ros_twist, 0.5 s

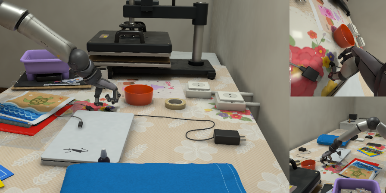R 534 -486 17, -1 -4 -100, 98 -20 0, 19, tips 14 17 90, 14 61 92, 5 36 62, -8 34 55. Camera 5 -1340 430, 59 72 -35, 78 -63 2

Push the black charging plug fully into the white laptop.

twist: {linear: {x: -0.005, y: 0.001, z: 0.001}, angular: {x: -0.02, y: -0.01, z: -0.69}}
gripper: {position: 0.019}
thumb: {thumb_x: 0.000, thumb_y: 0.000, thumb_z: 0.000}
index: {index_x: 0.000, index_y: 0.000, index_z: 0.000}
middle: {middle_x: 0.000, middle_y: 0.000, middle_z: 0.000}
ring: {ring_x: 0.000, ring_y: 0.000, ring_z: 0.000}
